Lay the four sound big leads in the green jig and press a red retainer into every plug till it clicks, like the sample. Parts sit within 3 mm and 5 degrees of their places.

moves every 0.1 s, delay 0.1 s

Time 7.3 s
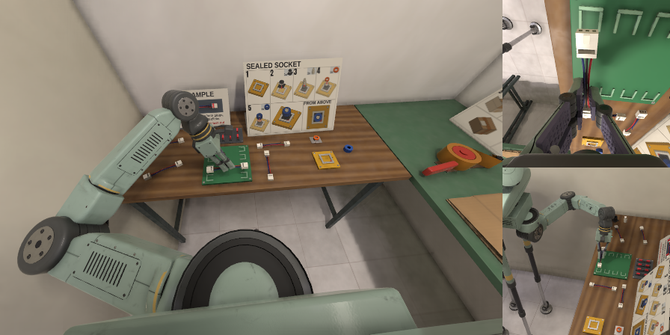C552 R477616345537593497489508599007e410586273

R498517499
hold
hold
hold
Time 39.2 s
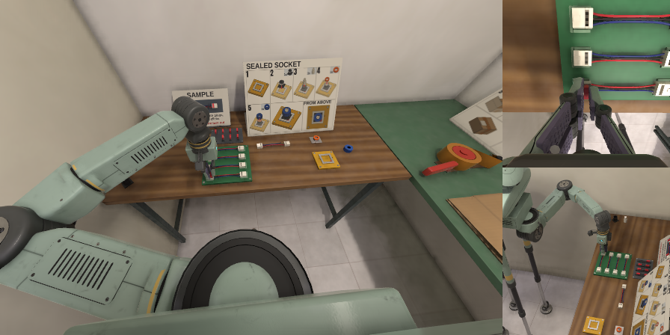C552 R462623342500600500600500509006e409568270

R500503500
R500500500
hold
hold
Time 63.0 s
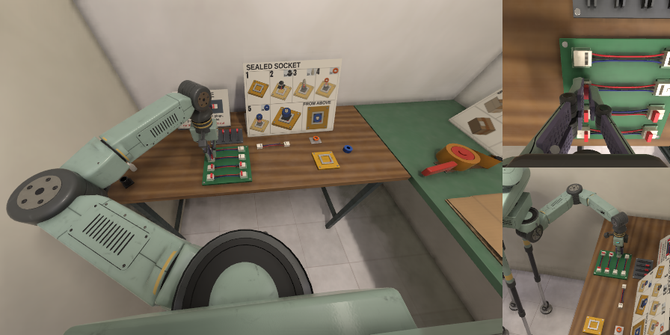C552 R460624366500600500600500509006e414569288

hold
R500500500
hold
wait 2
R500500500500500500514
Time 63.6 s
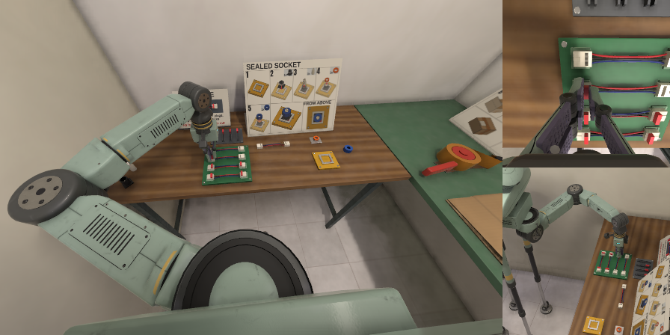C552 R460624365500600500600500509006e414569287

R500500500500500500511
hold
hold
R500499500
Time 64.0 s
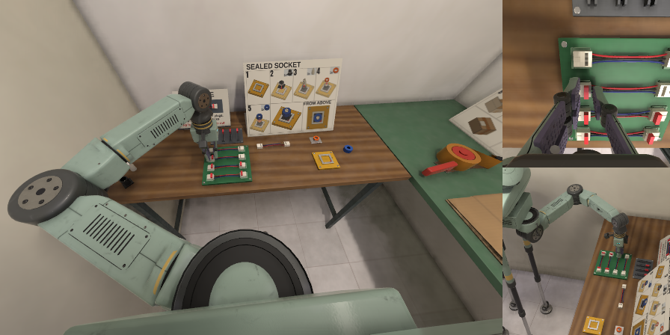C552 R460624365500600500600500509017e414569287

R502490504
R504480509
R512481524
R521490541
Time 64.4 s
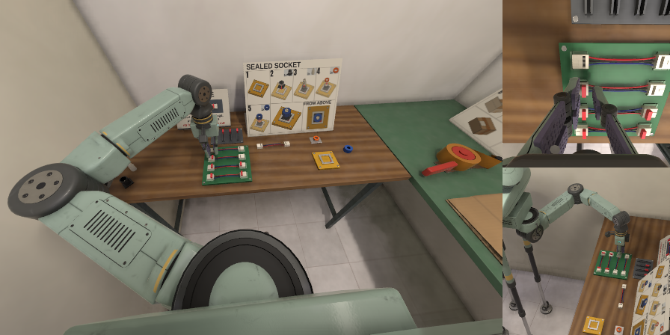C552 R461619368500600500600500509017e415567289

R528497553
R529500556
R530500557
R529501555
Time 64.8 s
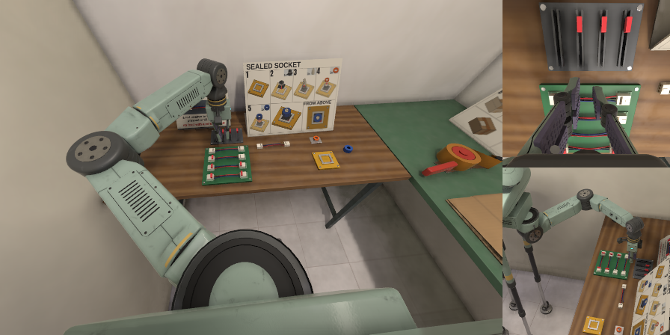C552 R472618389501600499600500509017e427565308

R527507551
R523514544
R514521527
R506523511
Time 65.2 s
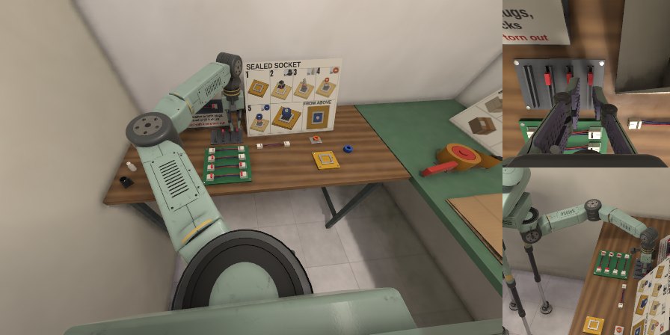C552 R482621408500600499600500509017e445566325

R500516502
hold
hold
hold
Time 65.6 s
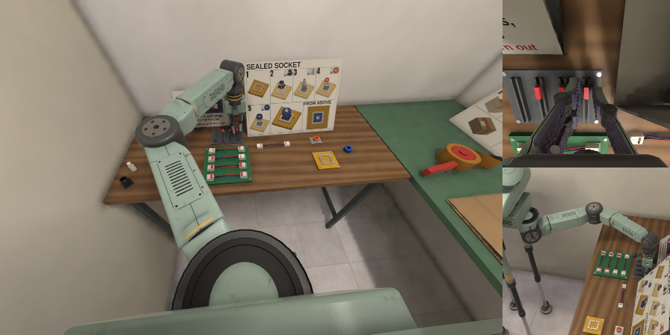C552 R483626409500600500600500509017e447569327

R500501500500500500483
hold
hold
hold
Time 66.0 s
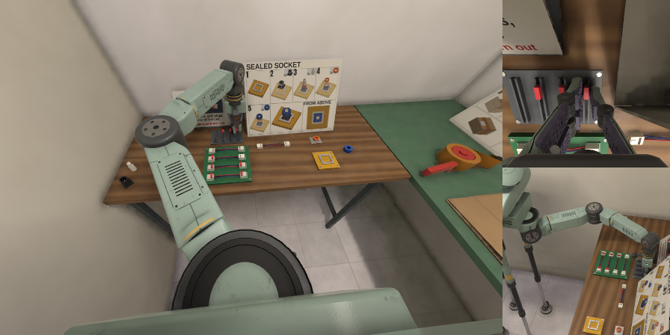C552 R483627409500600500600500509007e447569327

hold
hold
R500495500
R500484500
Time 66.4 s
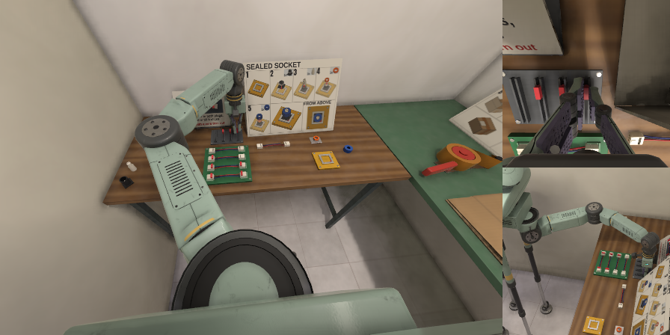C552 R483627409500600500600500509006e447569327

R501475492
R503476474
R505483457
R507492445
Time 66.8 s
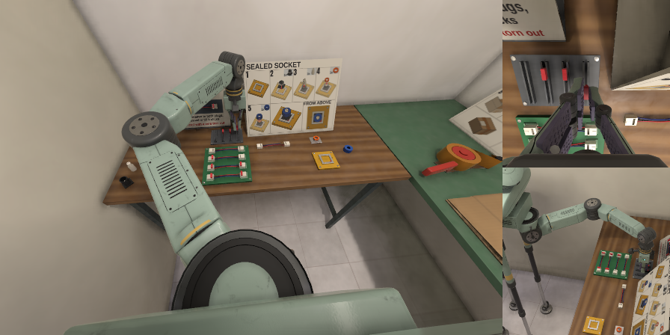C552 R484618403500600501600500509006e444565324

R508498441
R508501442
R507504449e477506475
R506510459
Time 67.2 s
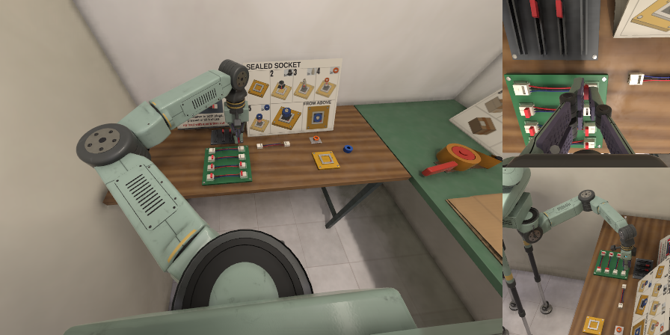C552 R487617380500600501600500509006e430563311

R504512474
R502508488
hold
hold
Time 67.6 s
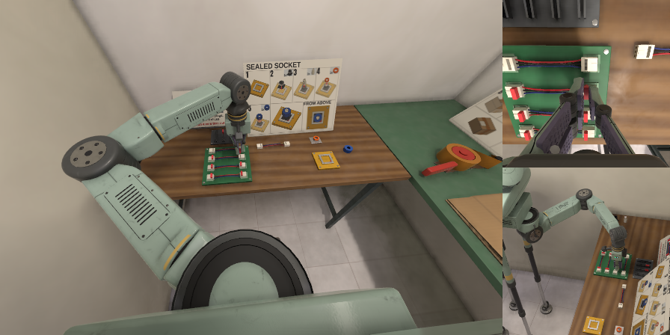C552 R488620370500600500600500509006e425566306

hold
R500502496
R500504492
R500505493
R500504496
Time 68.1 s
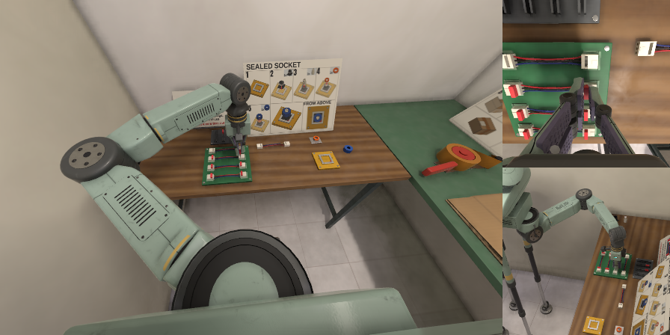C552 R488621369500600500600500509006e424566305

R500505499
R500507500
R500508500
R500508500
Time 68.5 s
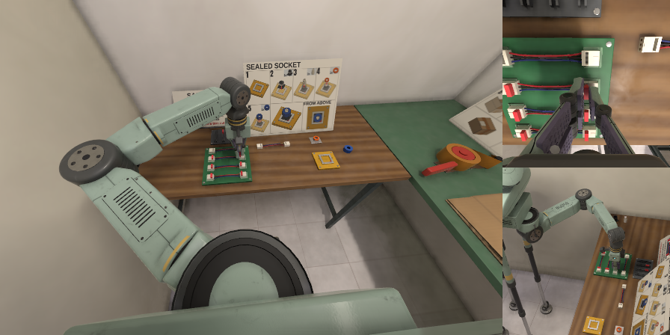C552 R488623368500600500600500509006e424567304

R500503500
R500500500
R500499500
hold
hold
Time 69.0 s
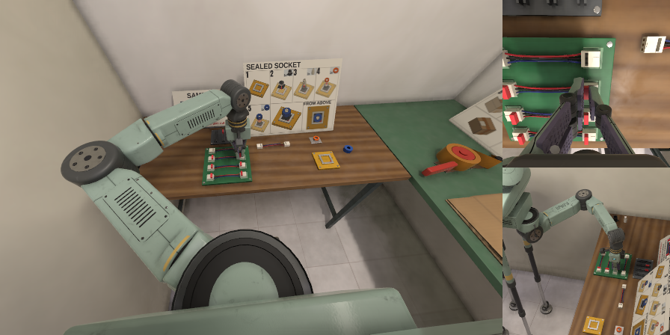C552 R488625368500600500600500509006e424568304

hold
R500500500500500500514
R500500500500500500511
hold
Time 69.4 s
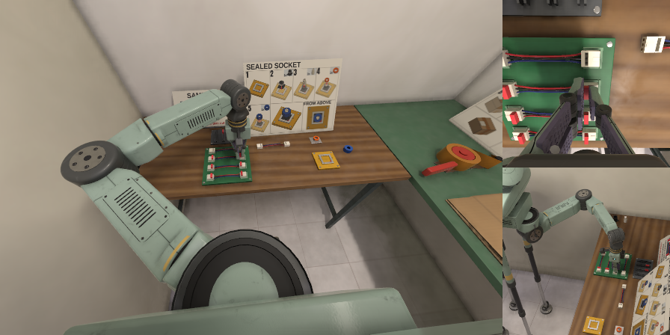C552 R488624368500600500600500509008e424568304

hold
R499498501
R498489503
R495480509
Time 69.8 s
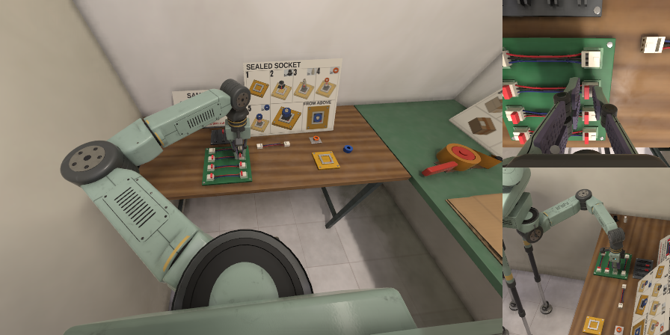C552 R488624368500600500600500509017e424568304

R486481525
R478490540
R472498550
R471500552
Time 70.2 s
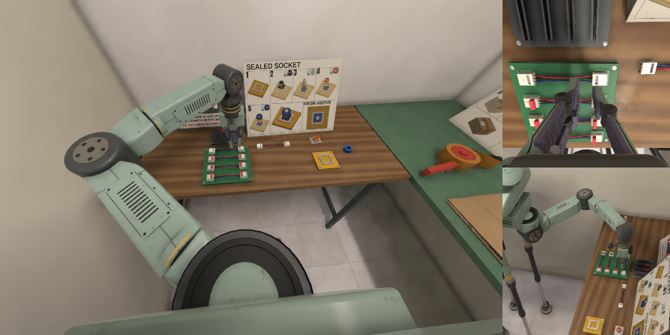C552 R481618380500600500600500509017e426565307

R471500552
R472502551
R475510545
R480518535
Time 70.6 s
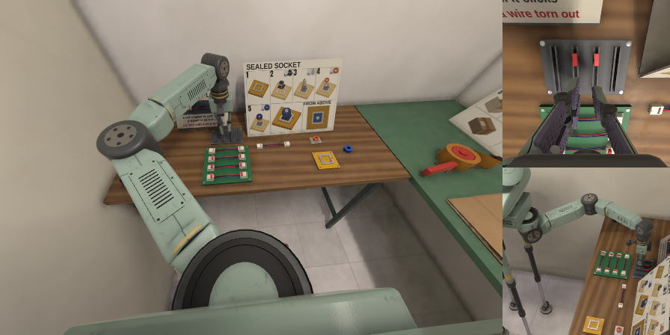C552 R470618401501600499600499509017e435565317

R488522520
R496520508
R499513502
R500506500
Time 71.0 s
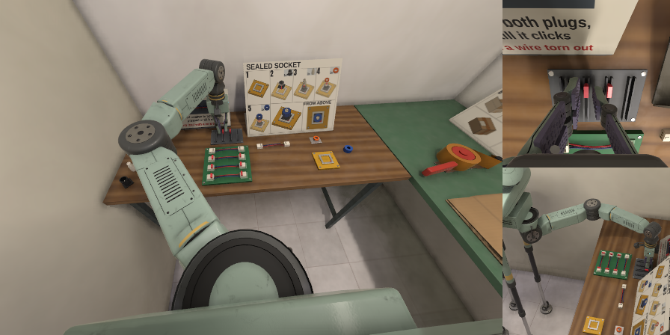C552 R466626408501600499600500509017e441569322

hold
hold
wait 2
R500500500500500500483
hold
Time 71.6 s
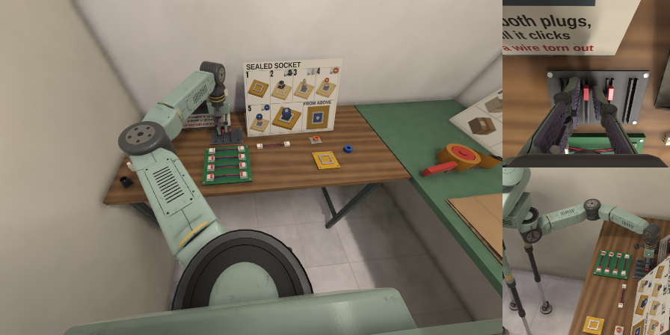C552 R466627408500600500600500509017e440570322

hold
hold
hold
hold
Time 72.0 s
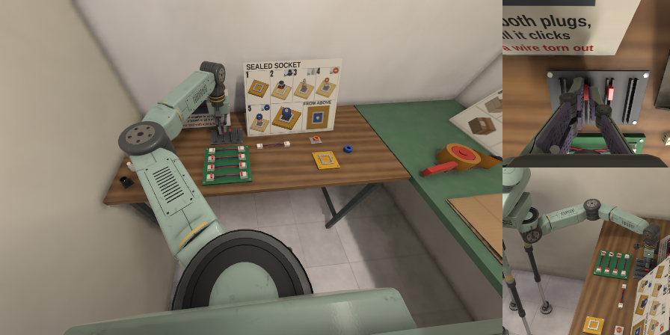C552 R466627408500600500600500509006e440570322

R500492499
R500480498
R497474487
R491478467
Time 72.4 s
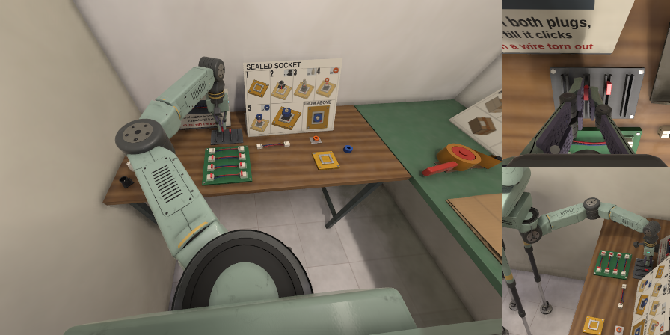C552 R466622407500600500600500509006e440568321

R486486451
R485495443
R487504449
R490512461
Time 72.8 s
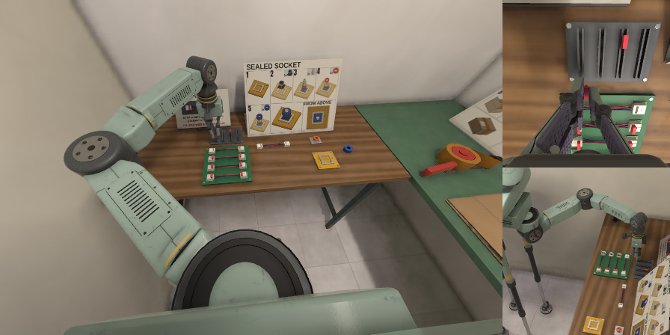C552 R461617388500600501600500509006e427564307

R494513476
hold
hold
R500500500
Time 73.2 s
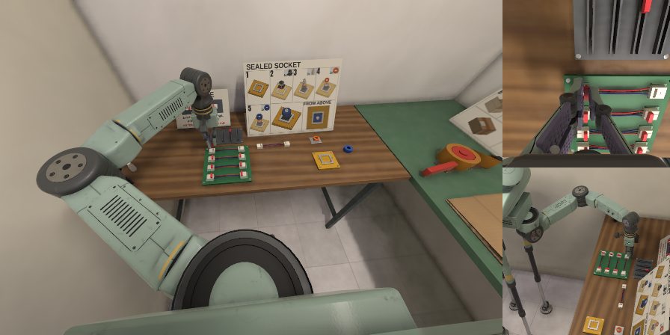C552 R459621380500600500600500509006e420566298

hold
R499501498
R500503494
R500505492
R501505494
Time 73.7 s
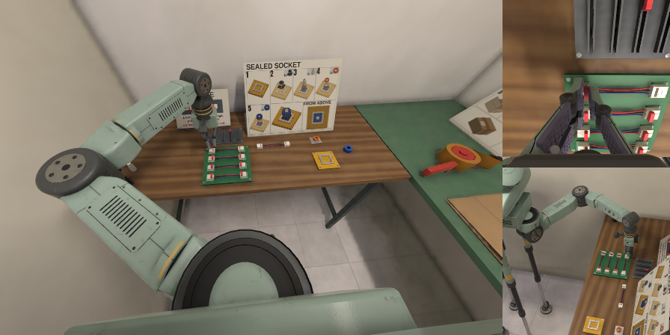C552 R458621379500600500600500509006e419566297

R500505498
R500506500
R500507500
R500508500
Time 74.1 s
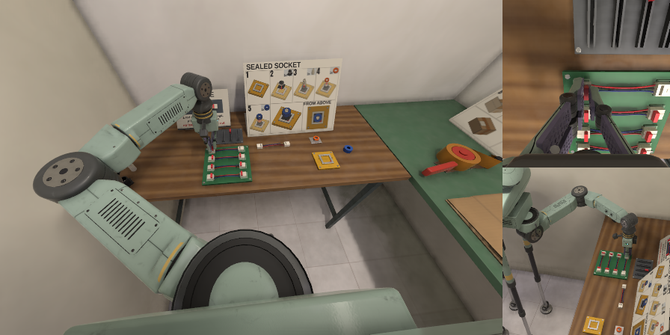C552 R459623377500600500600500509006e419568296

R500507500
R500502500
R500500500
hold
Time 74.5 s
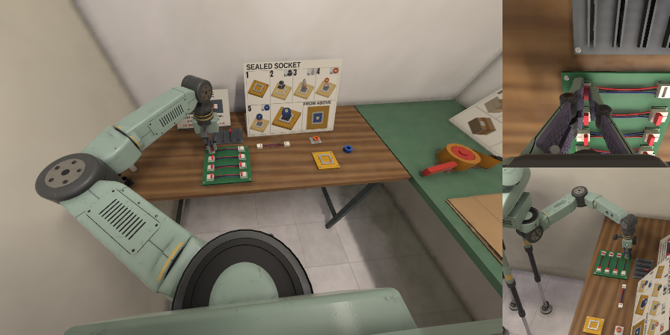C552 R459625377500600500600500509006e419568296

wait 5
R500501500500500500514
R500501500500500500511
hold
hold
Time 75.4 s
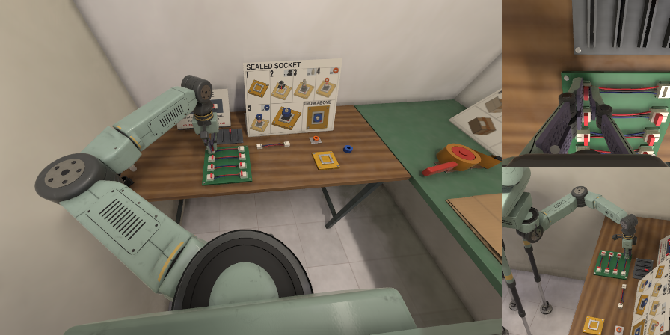C552 R459625377500600500600500509011e419568296

hold
hold
R501493502
R503481505
R509477517
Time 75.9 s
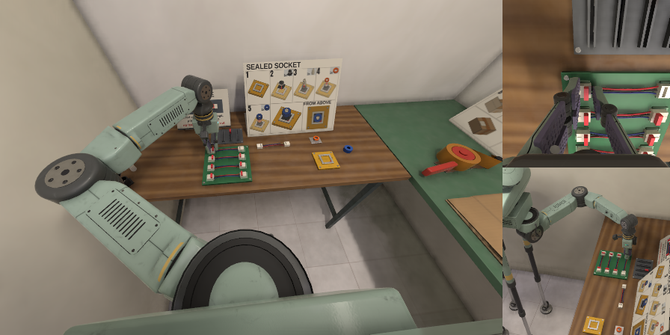C552 R459625377500600500600500509017e419568296

R517485535
R525495549
R528500555
R527504553
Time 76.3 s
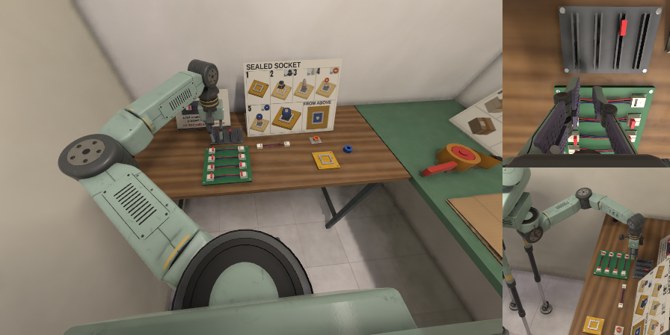C552 R463618387501600500600500509017e427565308

R522512545
R515520532
R507523516
R502518504
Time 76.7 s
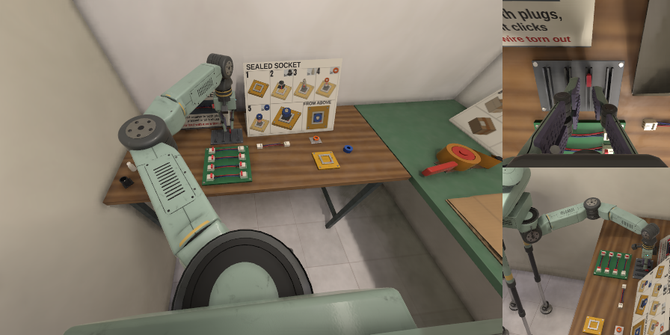C552 R474622407500600499600500509017e443566323

R499509500
hold
hold
hold
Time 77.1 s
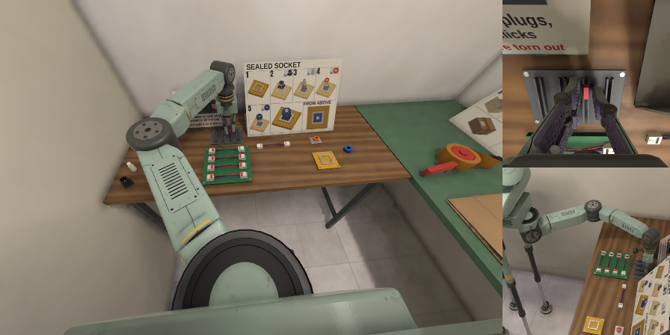C552 R475627409500600500600500509017e443569324

R500500500500500500483
hold
hold
hold
hold
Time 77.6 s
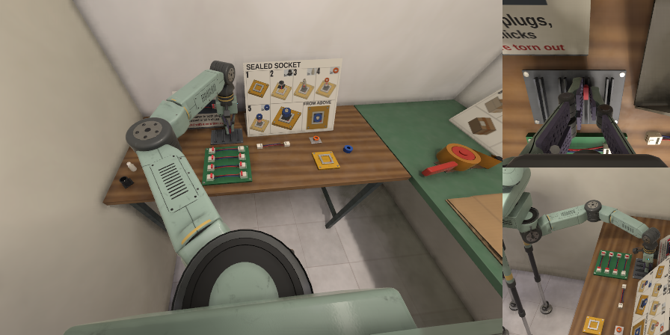C552 R475627409500600500600500509006e443569324

hold
R500493499
R501480498
R506474488
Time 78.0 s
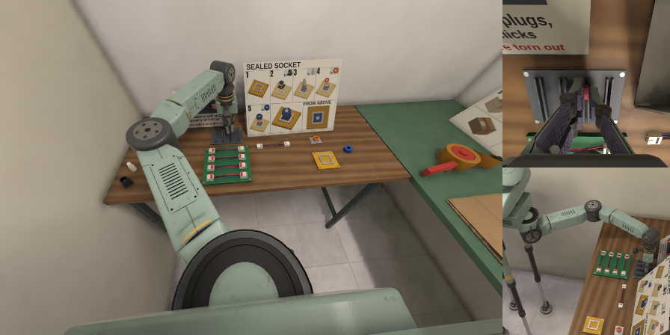C552 R475626409500600500600500509006e443568324

R514477470e482492484
R522487453
R525495447
R523504451
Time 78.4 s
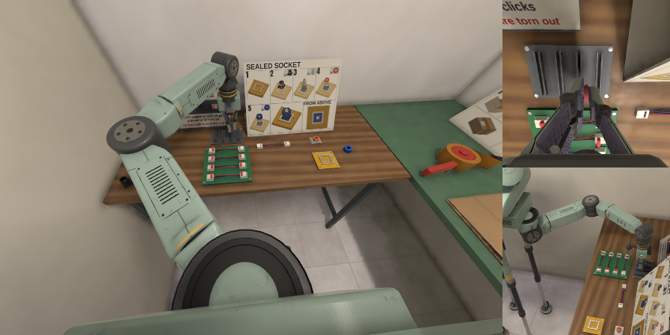C552 R480617398500600501600500509006e437565318

R517511463
R510512479
R505508490
hold
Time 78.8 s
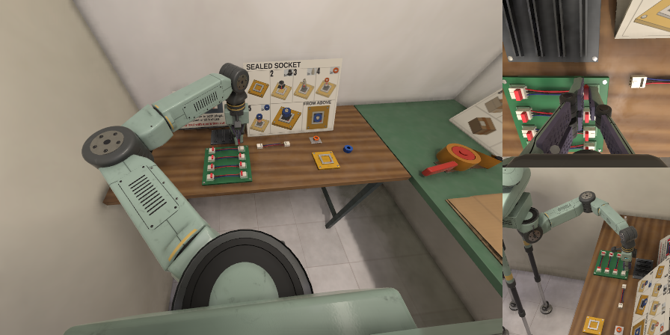C552 R487620383500600500600500509006e430566312

hold
hold
R500502496
R500504492
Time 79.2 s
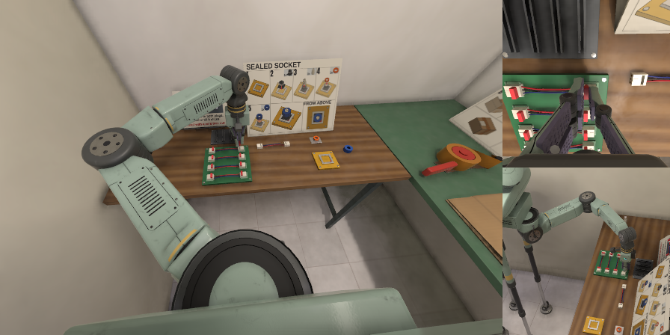C552 R487621382500600500600500509006e430566312

R500505493
R500504497
R500505499
R500506500
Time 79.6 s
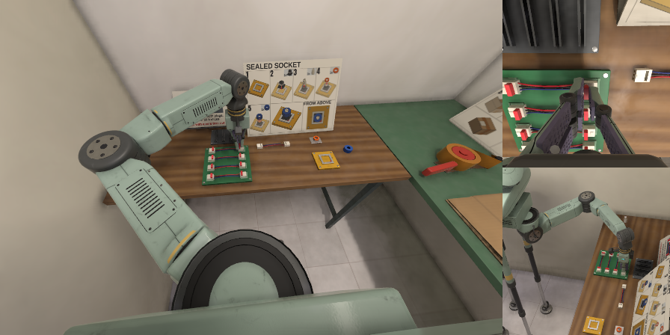C552 R487622379500600500600500509006e429567310

R500508500
R500508500
R500504500
R500500500
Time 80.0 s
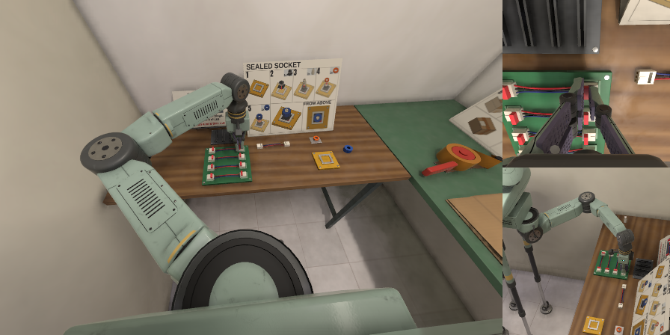C552 R487625379500600500600500509006e429568311

hold
hold
R500500500500500500534
hold
